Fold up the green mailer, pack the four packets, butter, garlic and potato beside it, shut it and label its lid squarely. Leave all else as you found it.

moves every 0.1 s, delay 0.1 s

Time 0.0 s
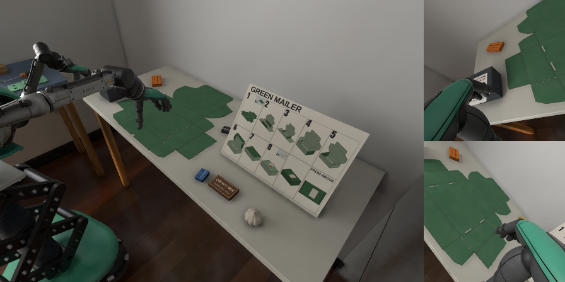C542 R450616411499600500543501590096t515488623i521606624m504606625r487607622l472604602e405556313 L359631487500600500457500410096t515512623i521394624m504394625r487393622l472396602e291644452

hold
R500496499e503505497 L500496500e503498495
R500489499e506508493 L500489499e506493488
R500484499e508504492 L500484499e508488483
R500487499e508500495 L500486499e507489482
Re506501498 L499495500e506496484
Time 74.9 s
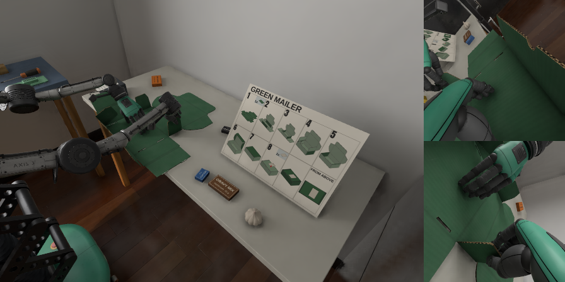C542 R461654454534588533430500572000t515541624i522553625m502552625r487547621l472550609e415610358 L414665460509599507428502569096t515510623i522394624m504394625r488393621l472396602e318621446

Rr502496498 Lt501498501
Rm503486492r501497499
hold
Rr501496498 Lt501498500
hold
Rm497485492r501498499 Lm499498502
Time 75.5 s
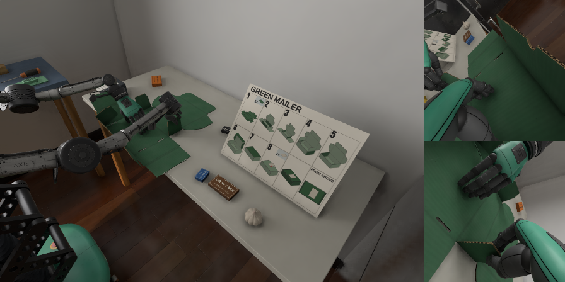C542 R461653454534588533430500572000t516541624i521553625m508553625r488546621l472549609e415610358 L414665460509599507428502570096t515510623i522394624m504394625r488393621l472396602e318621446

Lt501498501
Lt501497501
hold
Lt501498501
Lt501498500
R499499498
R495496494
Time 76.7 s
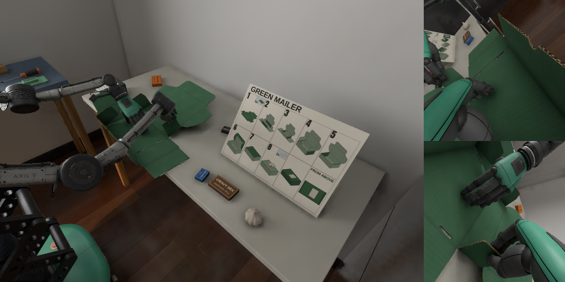C542 R456650448535587534431500572000t516541624i520553625m505553625r488544620l472549609e418618345 L414665460509599507429501570096t515509622i522394624m506391625r488393621l472396602e318621446

R486501488m500484491r500502501 Lm495502502
R485504487
R486508487i499477488r499506503 Lm495503502
R487512487r498508505 Lt503499501m495504503
R487515488t505540475r498511506 Lm495505503
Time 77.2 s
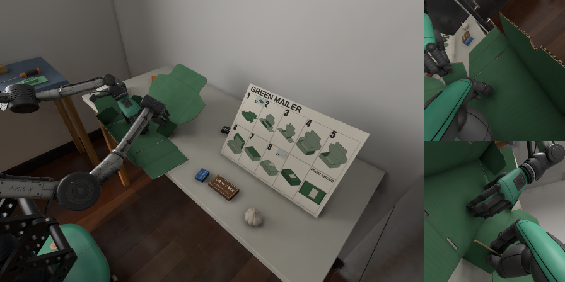C542 R449649442536586535430500572000t516541624i520553625m505552625r489540616l472549609e418624336 L414665459508599507429501570096t514509623i521394624m505390624r488393621l472396602e319621446

R489517489 Li501501500
R491518491i499476486m500483490r497514508 Lt504500500m495506503
R493519492r497516509 Lt505500500m495507503
R495520494i499478488m500486493r499507505 Lt505499500
R497520496 Lt505499500m496508503
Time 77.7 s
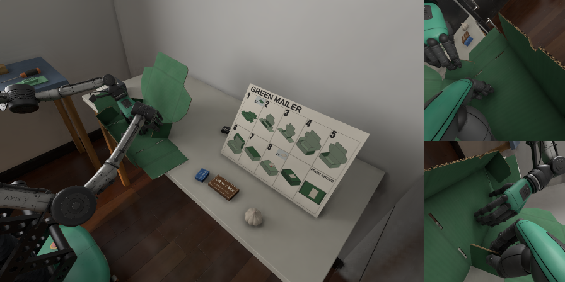C542 R444651437536586536431499572000t516542624i521554625m504553625r490536614l472549609e417627329 L414665459509599507429501571096t514509623i521394624m504390624r488393621l472396602e319621445

R498519497 L499520504m496508504
L499504504502498506500m496509504
L498482504501498505500t505499501m497510504
L497461505501497503500t500502501m499511503
R502515499 L494448505500498500500t497499501i500503501m502501498r500502500l500501500
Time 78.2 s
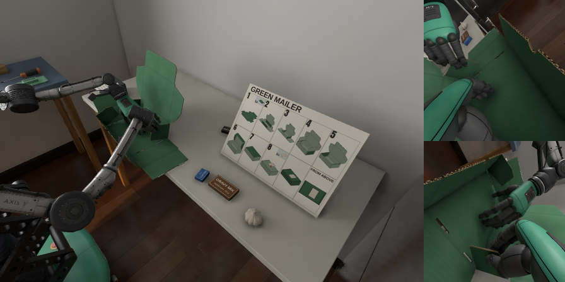C542 R442652436536586536430499572000t516542623i521554625m506553626r491533612l472549609e417628328 L413660460506600507428499570096t519508623i522394624m501398628r487393621l472396602e317619448

L484452510499497497500t496494501i500508501m503500497r500506500l500503502
L475459516498494495500t497494501e471499518
R502515500 L464468524499491494500m501502499r500505500
L454475531499490492500t500498500i500502500m501500499r500504500l500503502
L448481535498488490500t500494501i499504501m500501500l500504502
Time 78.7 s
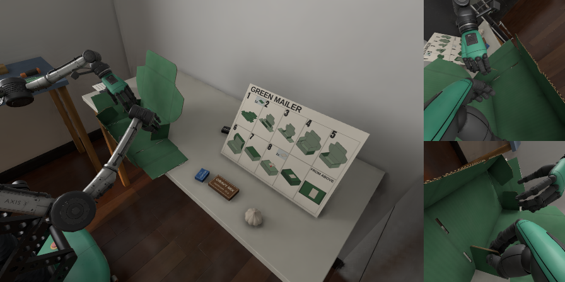C542 R442652436535586536430499572000t516542623i521554625m506553626r491533612l472549609e417628328 L399637467514599508422506562087t515504625i521403625m504400625r487400621l472399604e300620456

L445486537498486489500t500499500i500501500m500503500r500503500l500502501
L445493537497485488500t500497499i500506500m500506500r500506500l500505502
L446500538496483487500t500498499l500507503
L448507538495482485500t500497500m500505500r500506500
L450511537495481484500t500497500i500502500m500505500
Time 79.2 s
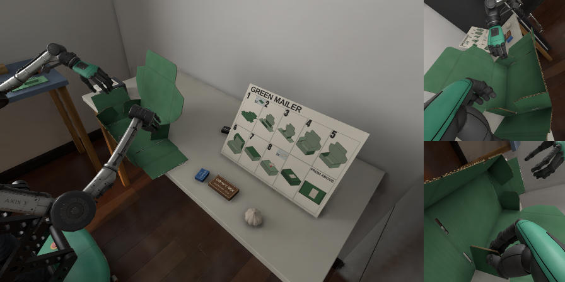C542 R442652436535586536430499572000t516542623i521554625m506553626r491533612l472549609e417628328 L371631486534593510412528538076t515499624i521409625m504405625r487407621l472407608e266627453

L465510527496486489500t500494500i500503500m500501500
L485506513498493496500t500499500i500501500m500501500
Lm500502500
Lt500501500i500499500
hold
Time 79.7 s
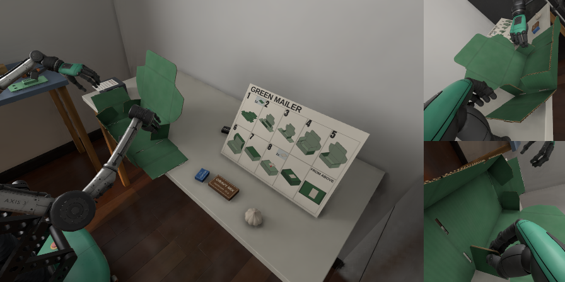C542 R442652436535586536430499572000t516542623i521554625m506553626r491533612l472549609e417628328 L359634495545589513412542522071t515496624i521411625m504410625r487410621l472409608e257629447

L501501502500500500500
R502515499497500501500
R500516497501500498500
R497516496504500495500
R496516495505500493500
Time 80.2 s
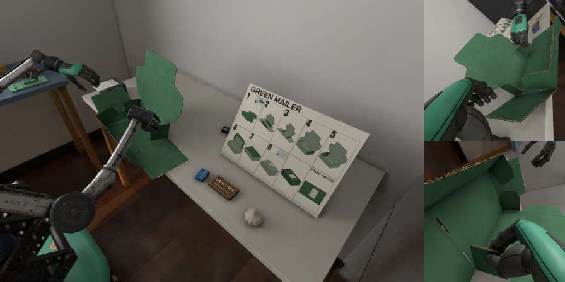C542 R441653436539584539430499572000t516543623i521554625m506553626r491533612l472549609e416630324 L359634495545588513412542522070t515496624i521411625m504410625r487410621l472409608e256629447

R496514495506500492500
R495512495506500492500
R495510496505500493500
hold
Rt505538476r498509506
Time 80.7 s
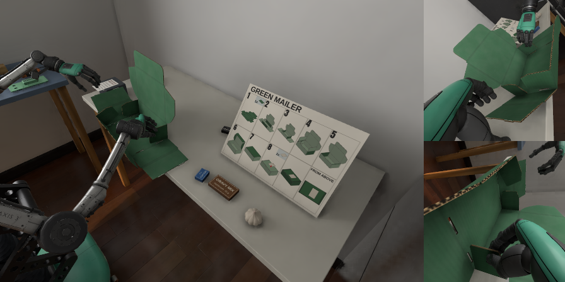C542 R439655434551571549431500572000t516543623i521555625m506554626r490534613l472549609e412634316 L359634495545589513412542522070t515496624i521411625m504410625r487410621l472409608e256629447

R500504499499500501500
hold
hold
R499504500r498507505
L499504504501501501500
L493513518503503502500
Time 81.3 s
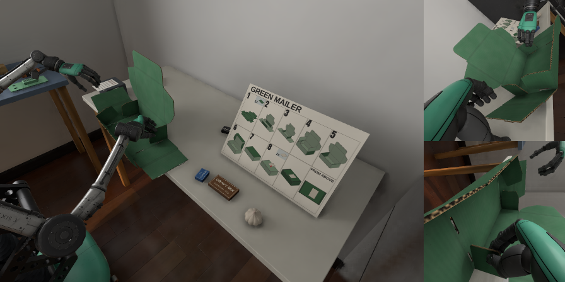C542 R439655434551571549431500572000t516543623i521555625m506554626r491534613l472549609e412634315 L359634495545589513412541522070t515496624i521411625m504410625r487410621l472408608e257629448

L488522530504504503500
L486528531503504504500
L488528524502502503500
L494528512
L502525499
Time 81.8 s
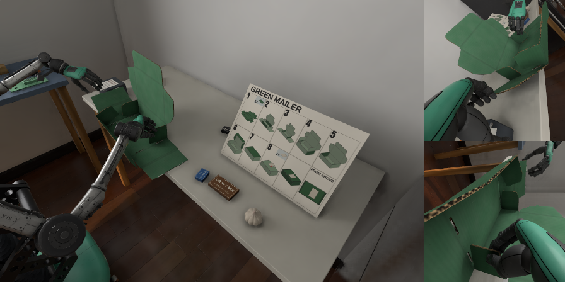C542 R439655434551571549431500572000t516543623i521555625m506554626r491534613l472549609e412634315 L353646508541590515411536529070t515496624i521411625m504410625r487410621l472409608e260629449

L511517487499500499500
L517506480496501496500
L519491479493501495500
L521480480493503495500
L524476480496507498500
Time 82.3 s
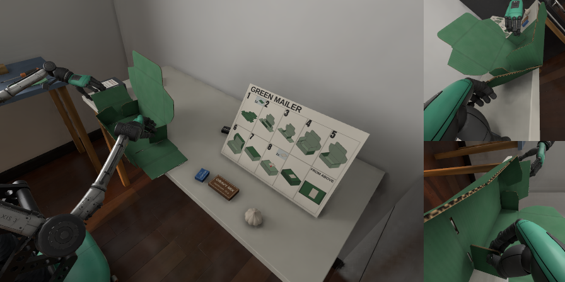C542 R439655434551571549431500572000t516543623i521555625m506554626r491534613l472549609e412634315 L361649500546588508414543527070t515496624i521411625m504411625r487410621l472409608e263633447

Rt505537477r498506504 L527478479499510501500t500501500i500499500m500499500r500499500l500499500
L531483477502513503500
L534488477503515504500
L536491480503518504500
L535494483503520503500m500501500r500501500
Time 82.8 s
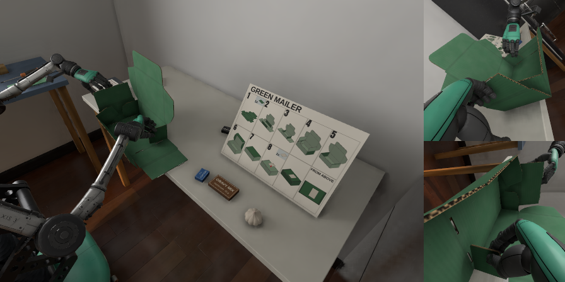C542 R439655434551571549431500572000t516543623i521555625m506554626r491534613l472549609e412634315 L376640488544590499420539546071t515496624i521410625m504410625r487409621l472408608e278629453

L534499486502520501500
L531504488501517501500t500499500i500501500r500503500l500502501
L525510487499511500500t500492500i500503500m500502500
L520515487498506501500t501483500i500506500m500505500r500506500l500506501
L516519489499502503500t502468496i499514499m500510499
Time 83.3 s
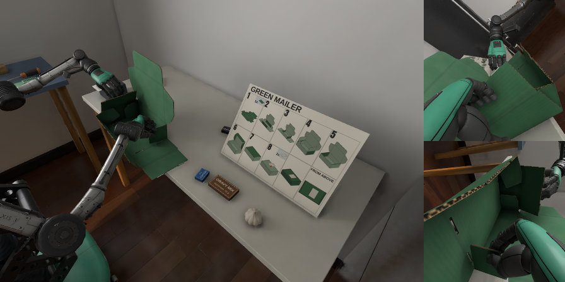C542 R439655434551571549431500572000t516543623i521555625m506554626r491534613l472549609e412634315 L391641480540591488437537568063t515492624i521416625m504412625r487412621l472411609e297623454

L513518493501501504500t503461490i499520497m500514498
L507513497t499511500i500496500m500501500
Rr499505504 Li500490501m500496501
Lt497533504i501486501
Lt497533503i501490501
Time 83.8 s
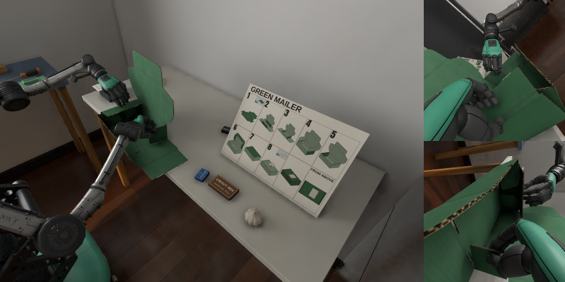C542 R439655434551571549431500572000t517543623i521555625m506554626r490534614l472549609e412634315 L396644477537592487437535570036t517470621i521420625m504418625r487416621l472415610e301623454

Rr499504502 Lt497532501i501493500
Lt497531500
R501504501 L501515501499499501500t498527499i500498500
Lt499505501i500500501m500501500
L501507501t502474500i500511500m500505500r500505500l500504500
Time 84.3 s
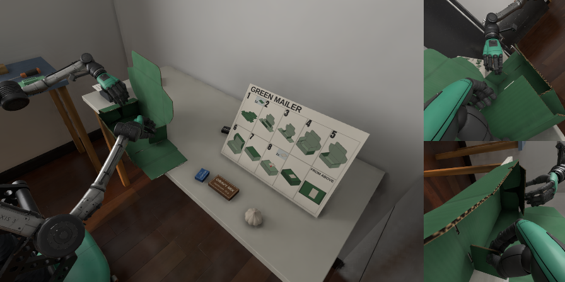C542 R439655434551571549431500572000t517543623i521555625m506554626r491534613l472549609e412634315 L396646477536592487437535569077t514505623i521410625m504416625r487416621l472415610e301623454

Lt503455496i499520499m500510499
Lt504448487i499529496m500513498
Li499531496r500501500
Li499533495
L501502499498500499500t505454488i498532496
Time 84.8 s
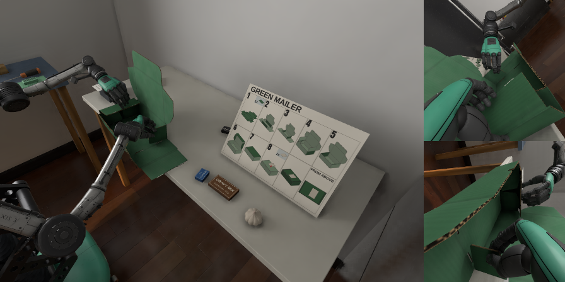C542 R439655434551571549431500572000t517543623i521555625m506554626r491534613l472549609e412634315 L395647478537592487436535569063t514491624i522408625m503419624r488421621l472419610e300624453

L501502499497501497500t504456489i498530497m501510499
L501502498496501497500t504459490i498529497
L502504498495501497500t504458489i499533496
L502504498495501497500t505457489
Rt502525487i499484493m499490495r499502502 L502505497496501498500
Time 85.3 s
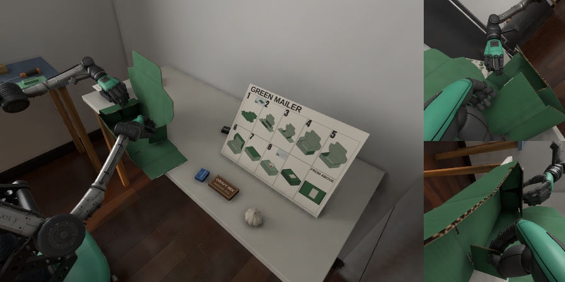C542 R439655434551571549431500572000t517543623i521555625m506554626r491534613l472549609e412634315 L396646477541589483438541567063t514492624i522408625m503420624r488421621l472419610e300624453

Rt500506498i500496499m500497499r500501501 L502506497497501499500t505456489i498534496
Rt500499500i500501500m500501500r500501500l500501500
Rt500499500i500501500m501501500r499502500l500502500
Rt500499500i500502500m501502500r499503501l500503500
Rt500498500i500502500m501502500r498504501l500503500
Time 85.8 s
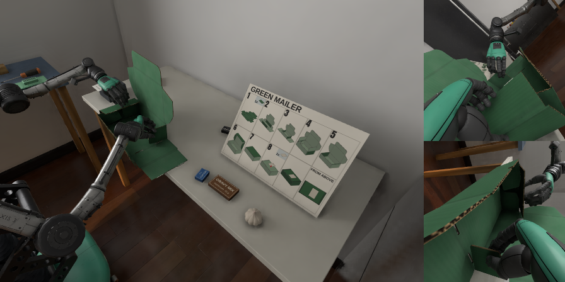C542 R439656434550571549431500572001t516541624i521557626m506555627r491534612l472550609e412634315 L396646477543589481439543566063t513492624i522408625m503420624r488421621l472419610e300625453

Rt500492499i500506499m500506499r497514505l500507500
Rt500487500i500512499m499511498r496528508l500514500
Rt499483501i500518498m499517498r499541508l500518500
Rt499485501i499517497m498517497r502543507l500515501
R500504501499499500500i499509497m497511497r504535505l500512500
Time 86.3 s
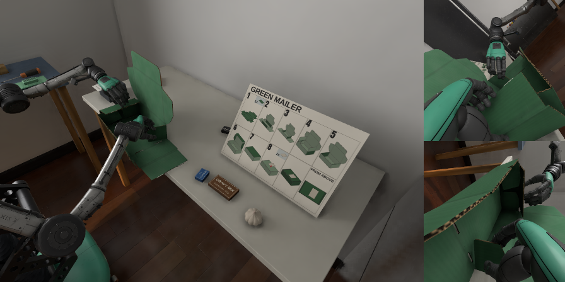C542 R439655434551571549431500572037t515526624i521580625m506576626r488556615l472568609e412634315 L396646477542589481439543566063t514492624i522408625m503420624r488421621l472419610e300625453

Ri500500498r504534504l501507500
R498497502i500493500m498498499r504536502
R496476502498499501500i501488501m499495500r505536502
R493457504498501503500t500492500i500494501m500502499r503539500l500507500
R488455505496507508500t500486500i500503501m500506500r500525498l500511500 Lt502476491i500516496m500512499r500505500l500505500
